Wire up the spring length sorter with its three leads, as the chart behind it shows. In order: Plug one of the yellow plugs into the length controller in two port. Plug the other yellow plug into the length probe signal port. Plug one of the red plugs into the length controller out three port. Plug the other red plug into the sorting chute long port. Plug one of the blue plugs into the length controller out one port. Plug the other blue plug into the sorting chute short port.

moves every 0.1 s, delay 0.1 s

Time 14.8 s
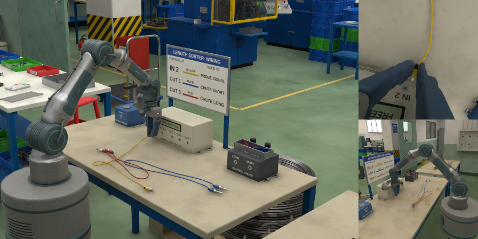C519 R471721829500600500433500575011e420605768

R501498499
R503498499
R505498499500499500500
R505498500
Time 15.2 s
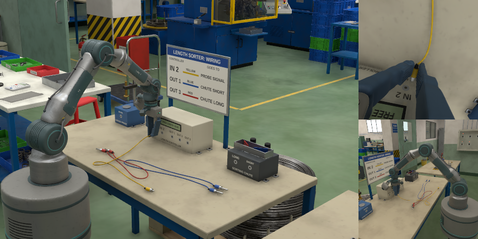C519 R472721829500600500433500575011e420605768

R505498500
R505498500
R505498499499500500500
R505498500
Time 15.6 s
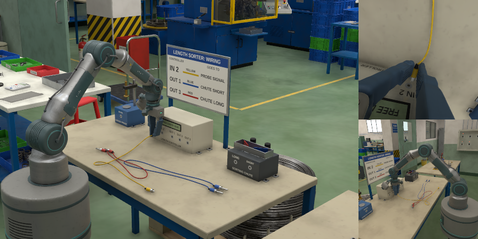C519 R474721829500600500433500574011e422606768

R504498502500500500500
R503498503
R503499503
R503499503
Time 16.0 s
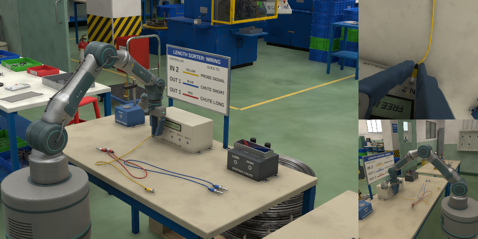C519 R477720830500600500433500574011e423608769

R503499504
R504498504
R505498505
R506498505
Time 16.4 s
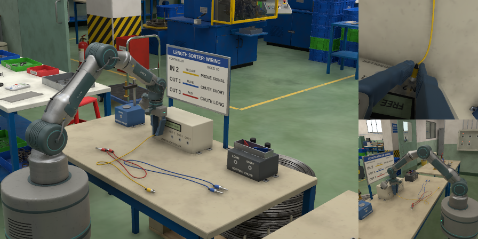C519 R477721831499600499433500574011e424609770

R506499505
hold
hold
R500498500
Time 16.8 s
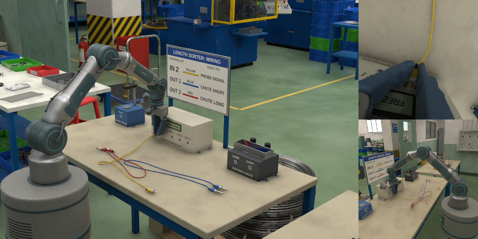C519 R478721832499600499433500574011e424610770

R498498498
hold
hold
hold
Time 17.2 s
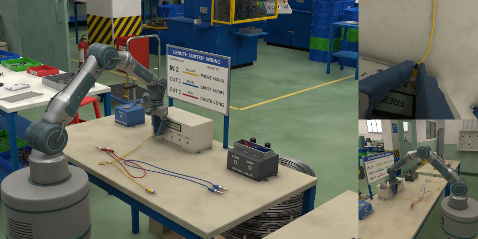C519 R478721832500600500433500574011e424609770

R499498499
hold
hold
hold
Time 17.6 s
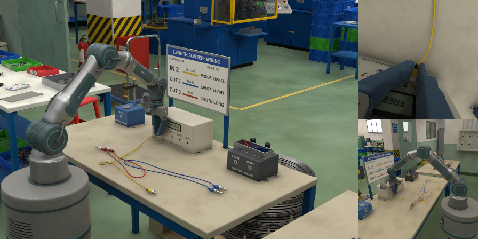C519 R478721832500600500433500574011e424609770

hold
hold
hold
hold
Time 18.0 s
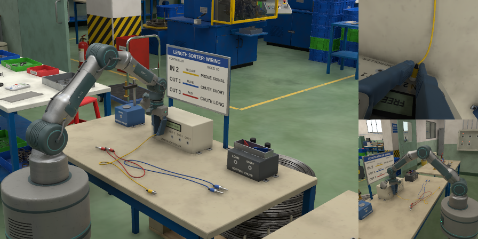C519 R478721832500600500433500574011e424609770

hold
hold
hold
hold
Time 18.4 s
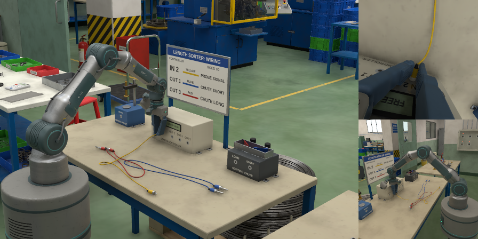C519 R478721832500600500433500574011e424609770

hold
hold
hold
hold
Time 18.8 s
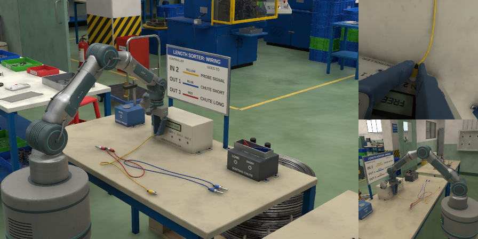C519 R478721832500600500433500574011e424609770

hold
hold
hold
hold
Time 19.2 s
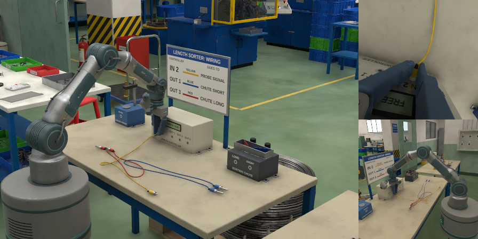C519 R478721832500600500433500574011e424609770

hold
hold
hold
hold
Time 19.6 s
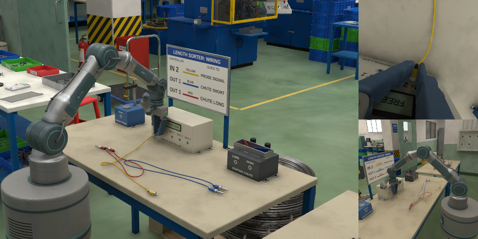C519 R478721832500600500433500574011e424609770

hold
hold
hold
hold
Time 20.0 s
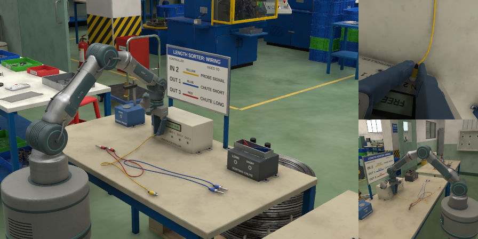C519 R478721832500600500433500574011e424609770

hold
hold
hold
hold
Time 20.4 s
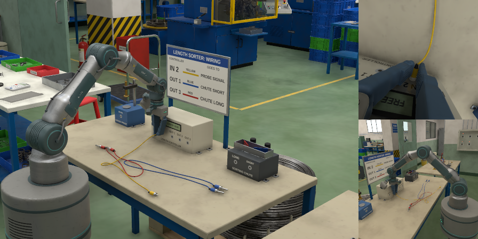C519 R478721832500600500433500574011e424609770

hold
hold
hold
hold
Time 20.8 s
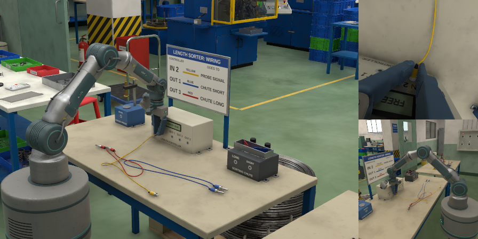C519 R478721832500600500433500574011e424609770

hold
hold
hold
hold
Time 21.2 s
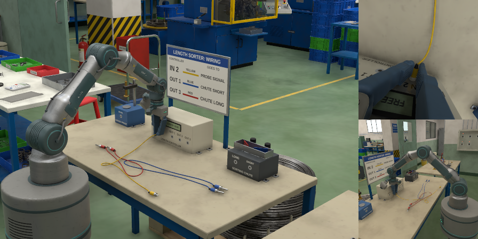C519 R478721832500600500433500574011e424609770

hold
hold
hold
hold
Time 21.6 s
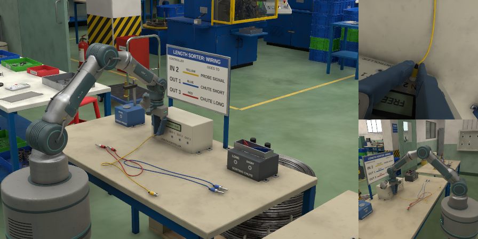C519 R478721832500600500433500574011e424609770

hold
hold
hold
hold
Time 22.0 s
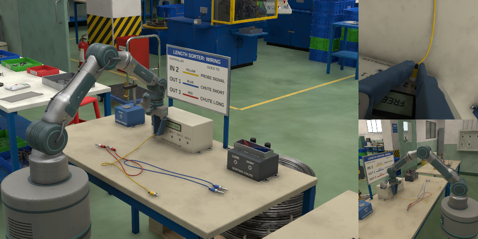C519 R478721832500600500433500574011e424609770

hold
hold
hold
hold
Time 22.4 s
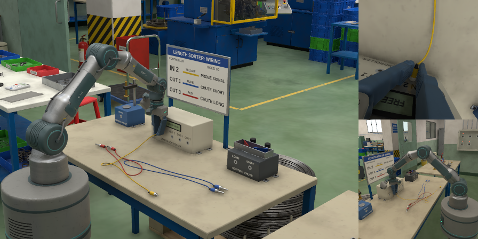C519 R478721832500600500433500574011e424609770

hold
hold
hold
hold
